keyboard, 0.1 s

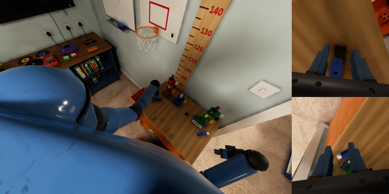R 473 720 33, 2 98 17, -99 0 11, 34. L 73 841 506, 0 100 0, -3 0 100, 46. Base. Camera 1593, 0 85 53, 100 0 0

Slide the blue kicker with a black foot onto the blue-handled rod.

L> f5
